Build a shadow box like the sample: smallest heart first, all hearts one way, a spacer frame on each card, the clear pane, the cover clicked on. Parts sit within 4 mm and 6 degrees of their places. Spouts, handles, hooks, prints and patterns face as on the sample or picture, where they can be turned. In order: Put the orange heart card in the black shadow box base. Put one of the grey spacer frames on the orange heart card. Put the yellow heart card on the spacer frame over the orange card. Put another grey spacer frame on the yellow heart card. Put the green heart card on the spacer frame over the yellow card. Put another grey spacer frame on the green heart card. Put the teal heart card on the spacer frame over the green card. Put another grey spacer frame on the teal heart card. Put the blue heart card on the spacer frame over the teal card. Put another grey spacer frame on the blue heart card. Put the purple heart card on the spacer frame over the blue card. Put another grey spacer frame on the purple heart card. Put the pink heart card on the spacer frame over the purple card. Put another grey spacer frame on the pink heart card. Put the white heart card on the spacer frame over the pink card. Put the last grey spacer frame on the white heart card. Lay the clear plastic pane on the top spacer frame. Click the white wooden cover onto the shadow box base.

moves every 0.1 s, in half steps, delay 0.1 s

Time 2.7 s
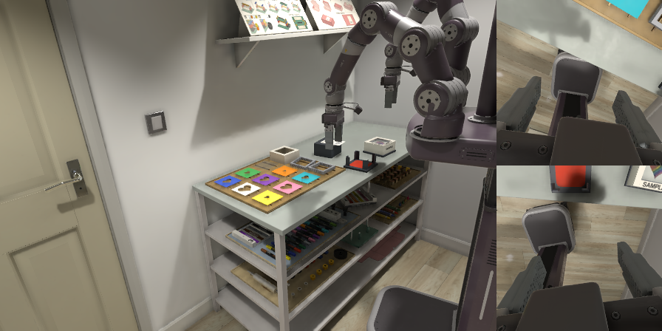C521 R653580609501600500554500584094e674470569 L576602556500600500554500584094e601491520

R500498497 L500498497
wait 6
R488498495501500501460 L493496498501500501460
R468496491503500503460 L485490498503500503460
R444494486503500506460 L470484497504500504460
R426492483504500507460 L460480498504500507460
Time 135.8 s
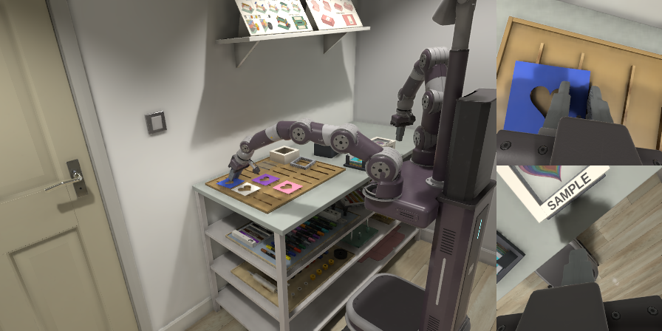C521 R680633640498600510598500522000e680531581 L467652608460582540570500571023e546583549

L503482499
L503484499
hold
hold
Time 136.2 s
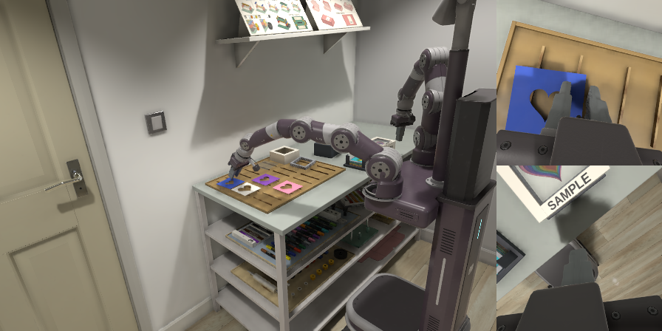C521 R680633640498600510598500522000e680531581 L467649608460583540570500571022e547582549

hold
L495496490500498500494
L488492478
L481494469500496500500
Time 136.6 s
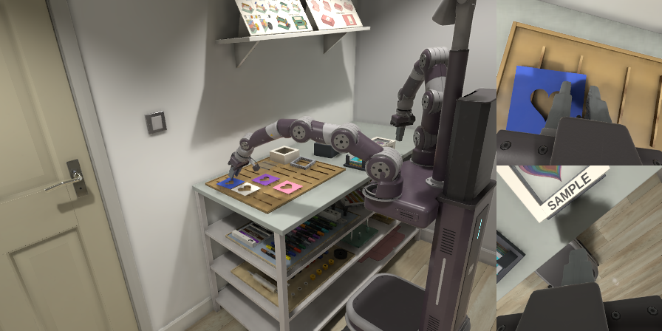C521 R680633640498600510598500522000e680531581 L467649607460583539570500572016e546582549

L479500466500494500500
L483510470
L488516481
L496516491
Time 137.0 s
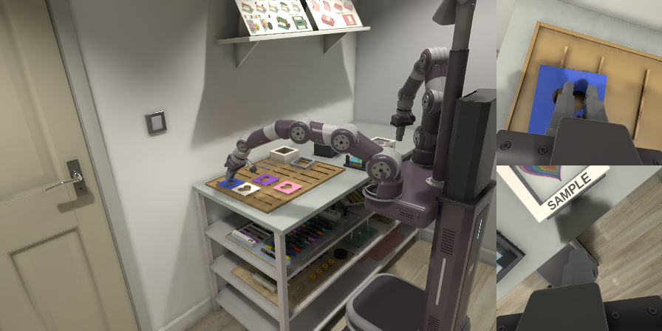C521 R680633640498600510598500522000e680531581 L463650601459583538567500574016e544582546

L500512496500498500500
hold
hold
hold
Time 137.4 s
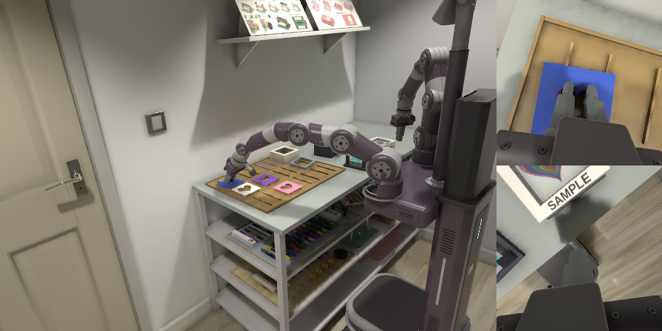C521 R680633640498600510598500522000e680531581 L462652600459583538567500574016e544584546

L502498501500500500512
L503498502
L505498503
hold
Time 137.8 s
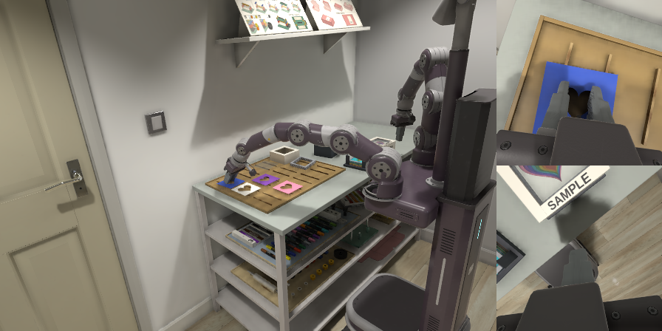C521 R680633640498600510598500522000e680531581 L462652600459583538567500574027e544584546

hold
hold
L503494499
L503488499
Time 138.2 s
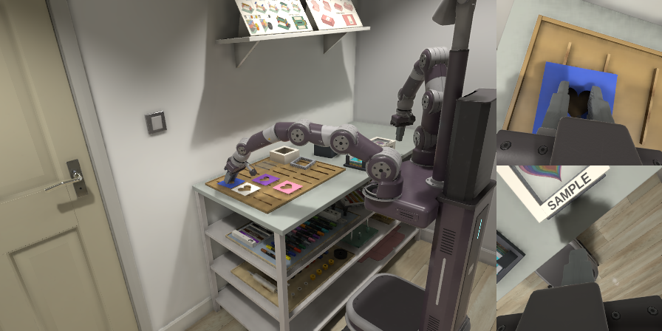C521 R680633640498600510598500522000e680531581 L463652600459583538567500574027e544584546

L501480498
L501476498
L501482498
hold
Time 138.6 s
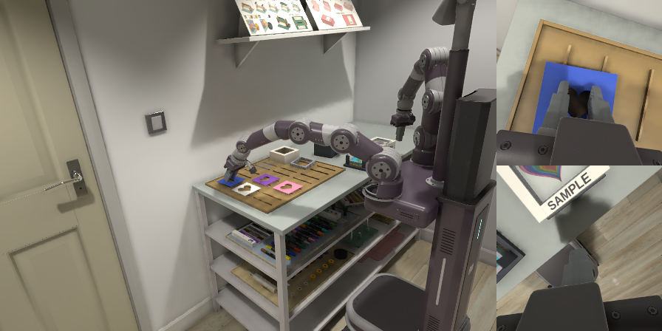C521 R680633640498600510598500522000e680531581 L463649600459583538567500574027e544582546

hold
hold
hold
hold
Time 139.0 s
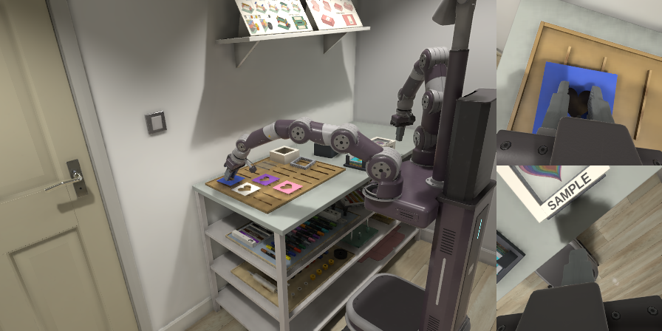C521 R680633640498600510598500522000e680531581 L463649600459583538567500574027e545582546

L515492498498500499500
L533486497496500495500
L560482495492502490500
L584484494489502488500
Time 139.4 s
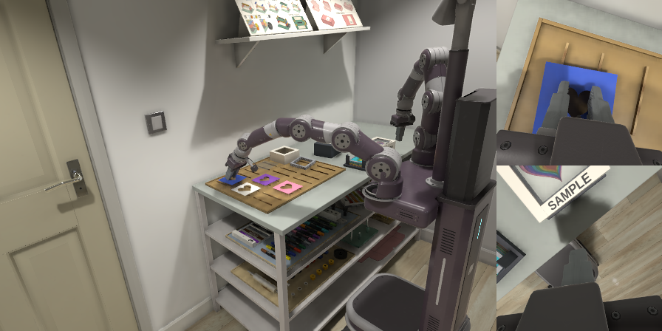C521 R680633640498600510598500522000e680531581 L466648600460584537567500574027e546579546

L605486491486502484500
L615488490486500484500
L618488489488500485500
L618488489490502486500
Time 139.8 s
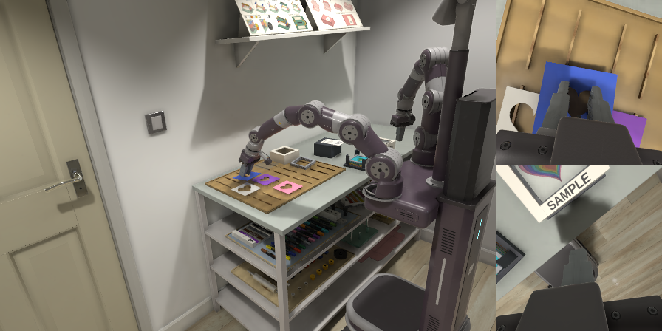C521 R680633640498600510598500522000e680531581 L485645599468590530567500574027e556565546

L618486489493502489500
L620486490495502490500
L620488490495502492500
L620488490497502493500
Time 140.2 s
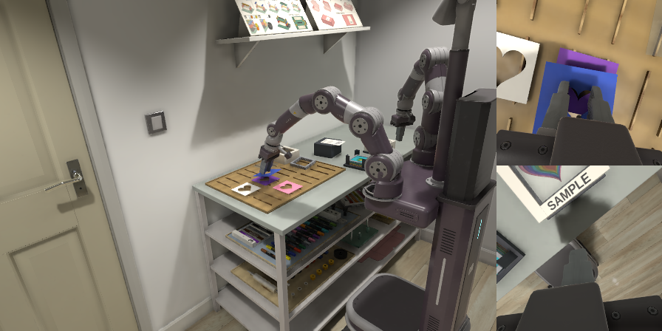C521 R680633640498600510598500522000e680531582 L512642597475594525568498573027e572551543

L621488489
L621486489501502498500
L618484489503502499500
L618484489504502500500
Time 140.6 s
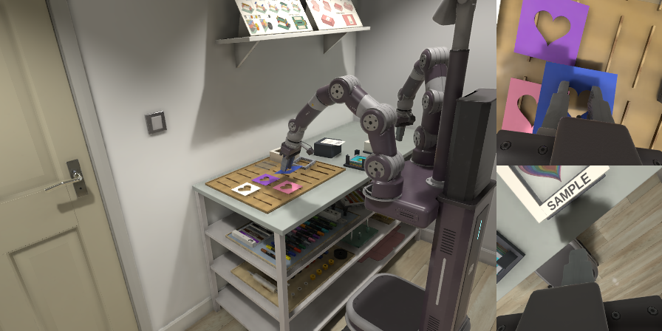C521 R680633640498600510598500522000e680531582 L537640595476594525569498573027e587543537

L615486490508500503500
L611488489508500505500
L601488490508502505500e552482462
L592488492508502505500e543484466
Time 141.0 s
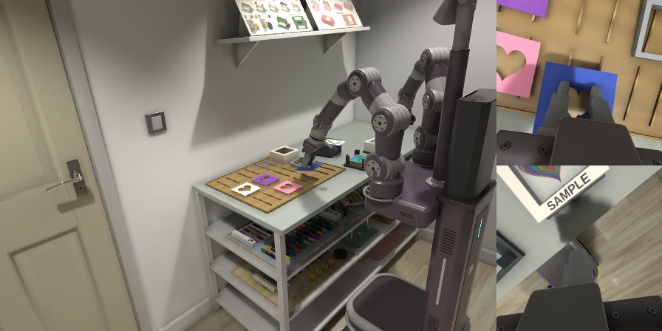C521 R680633640498600510598500522000e680531582 L557638593473592529569497573027e597539531

L585490492508502505500e537488467
L578492492508500505500e529494469
L571494493510500506500e525498471
L565494494510500506500e519496477
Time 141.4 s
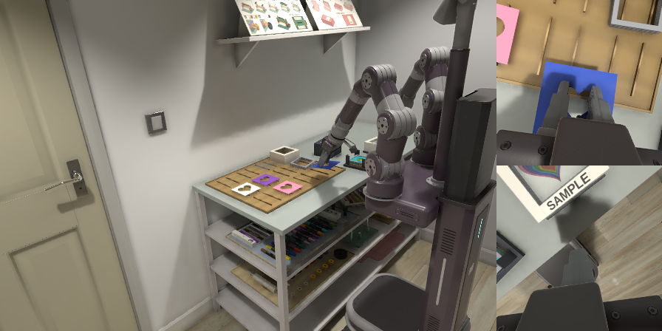C521 R680633640498600510598500522000e680531582 L576635592468588536569496572027e606537521

L563494495508502505500e517496485
L559492497508502505500e514494490
L554492496509500508500e513494494
L551492494509500508500
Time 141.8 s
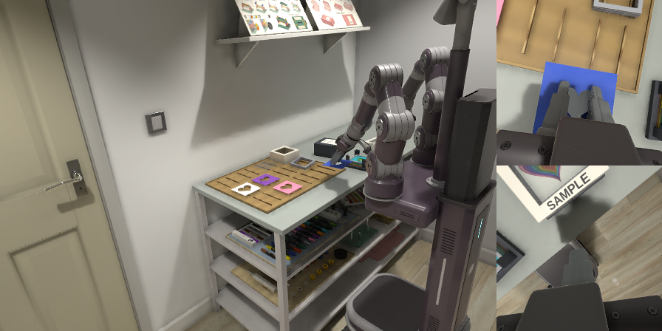C521 R680633640498600510598500522000e680531582 L587634591464584541570495571027e609536519

L545494496508500505500
L538496496507500504500
Re500502500 L528496497505500503500e509496508
L518498497503500502500e505496508
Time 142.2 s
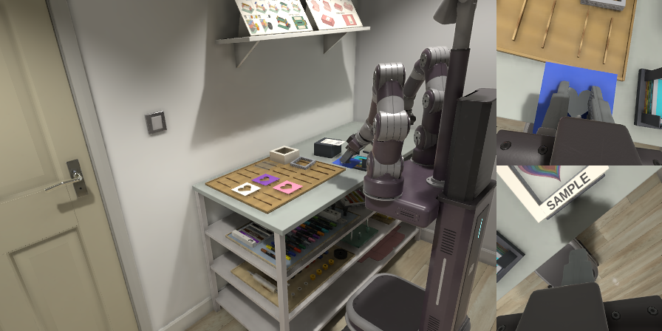C521 R680633640498600510598500522000e680531582 L598632590459579546570495571027e611535519

Le501498506
hold
L498498499500502500500
hold
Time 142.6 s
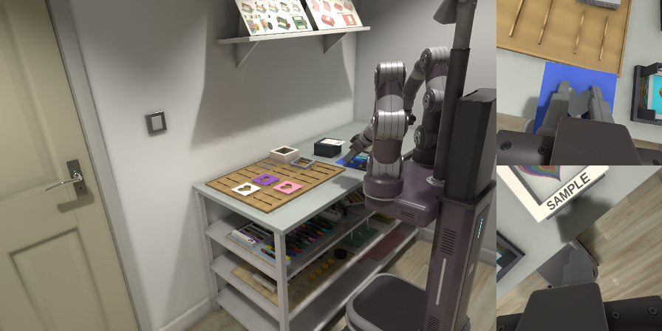C521 R680633640498600510598500522000e680531582 L599632590459578547570494571027e612535519

hold
L500500500
hold
hold
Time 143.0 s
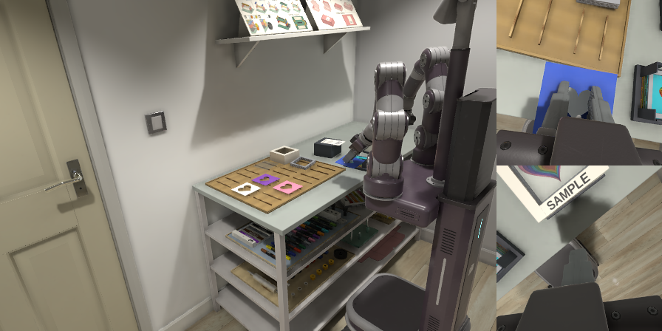C521 R680633640498600510598500522000e680531582 L599632590459578547570495571027e612535519

hold
B500498500
B500496500
B500495500
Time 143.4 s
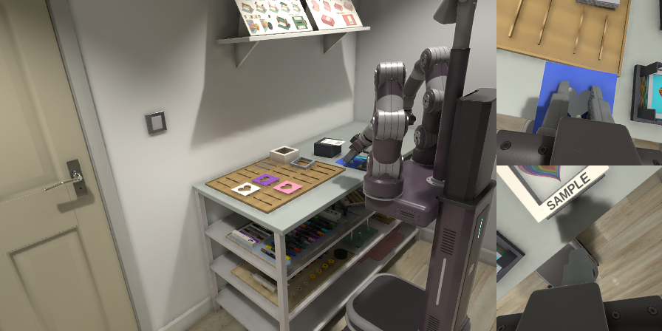C521 R680633640498599510598500522000e681531582 L599632590459578547570494571027e612535520

B500494500
B500493500
B500492500
B501491500
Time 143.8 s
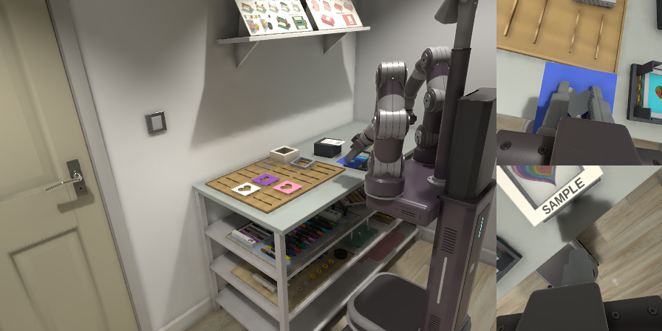C521 R682633642498600510598500522000e682531584 L601632592459578547570495571027e614535521

B501490500
B500490500
B500490500
B500489500
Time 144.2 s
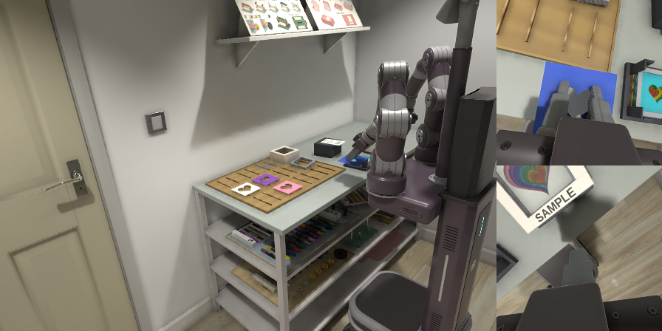C521 R685633645498600510598500522000e685531586 L604632595459578547570495571027e616535524

B500489500
B500489500
B501489500
B501490500
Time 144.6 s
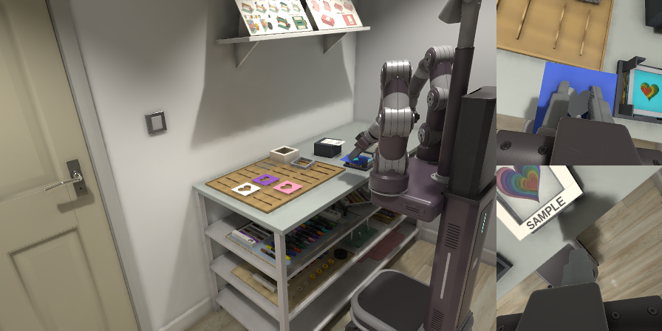C521 R688633648498600510598500522000e688531589 L608632597459578547570495571027e620535527

B500491500
B500492500
B500492500
B500493500
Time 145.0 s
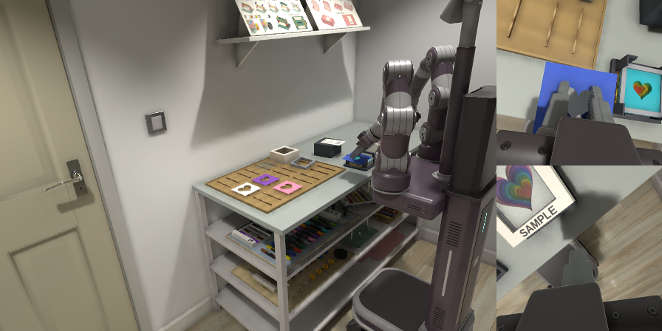C521 R691633650498600510598500522000e691531592 L610632600459578547570495571027e623535529

B500495500
B500497500
B500498500
hold
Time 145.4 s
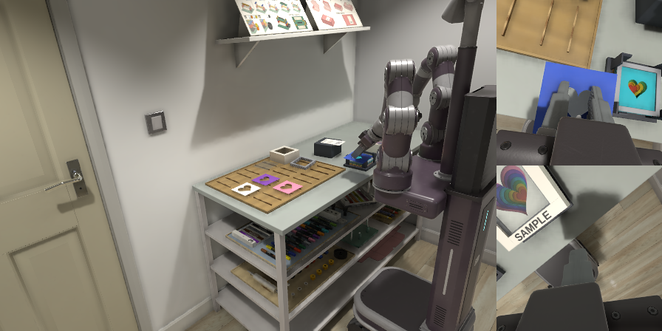C521 R693633652498600510598500522000e693531593 L612632602459578547570495571027e624535531

hold
hold
hold
Re499512490 L506500513
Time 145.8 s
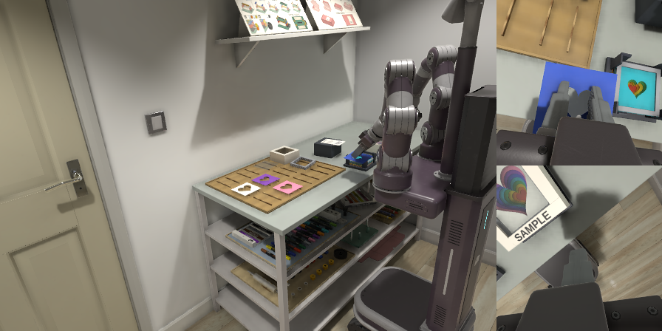C521 R693633652498600510598500522000e693531594 L612632602459578547570495571027e624535531

Re499514490 L512502529498500499500e510504532
L522506552494500498500e518502558
L528506568494500498500
L532510577494502498500
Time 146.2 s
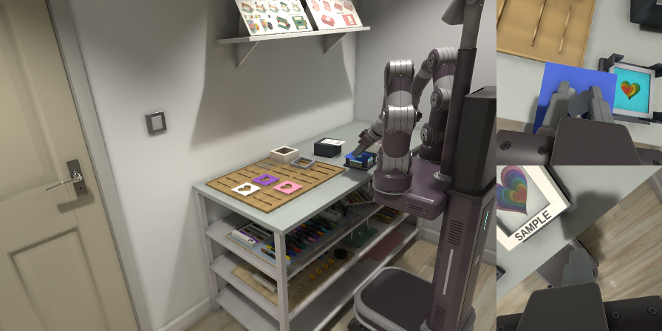C521 R693633652498599510598500522000e693532592 L615633607459579545570496571027e626536537

L532510577494502498500
L532510577494500498500
L531512571496500500500
L525518558498502499500
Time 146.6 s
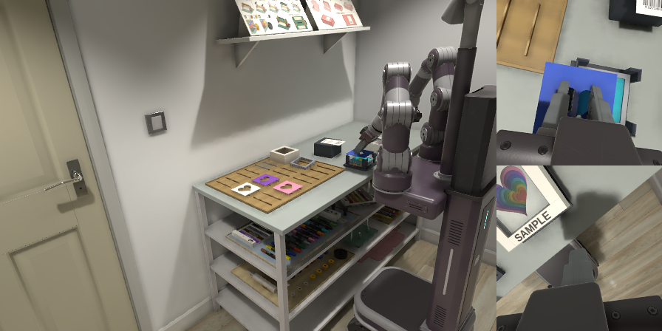C521 R693633652498599510598500522000e693532592 L622636625460582540570500571027e632541556

L518524540498502499500
L509524520
L501526506
L498528499
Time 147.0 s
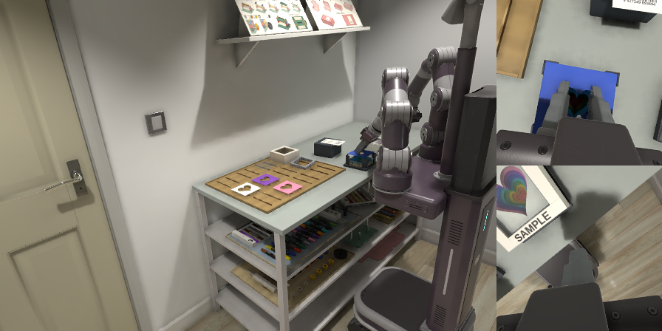C521 R693633652498600510598500522000e693532592 L625641633460583539571501571027e634546563

L499530497
L499524497
L499514497
L498506499
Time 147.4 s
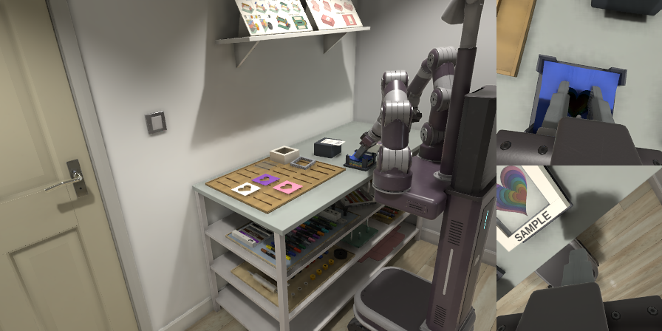C521 R693633652498600510598500522000e693532592 L625646633460583539571500571027e635548565

hold
hold
hold
L498498499500500500494
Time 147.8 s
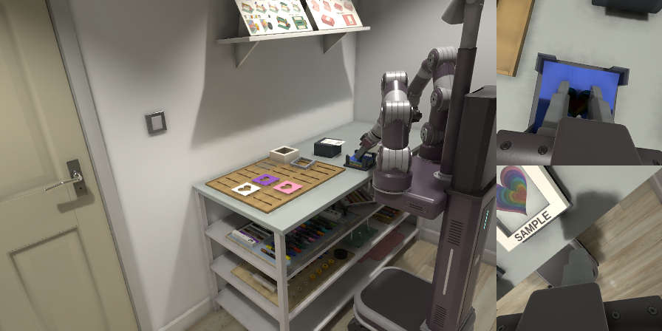C521 R693633652498600510598500522000e693532592 L625647633460583539571500571027e635548565

hold
hold
hold
hold
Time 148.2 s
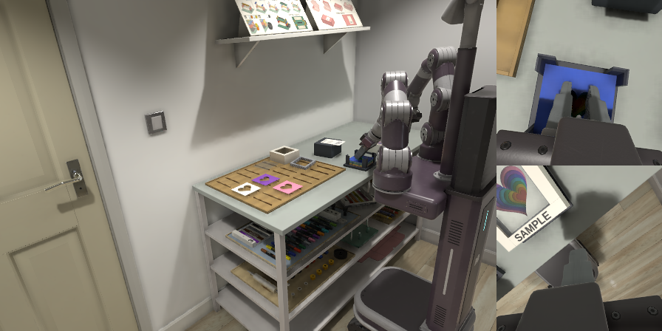C521 R693633652498600510598500522000e693532592 L625647633460583539571501571021e635548565

hold
hold
hold
hold
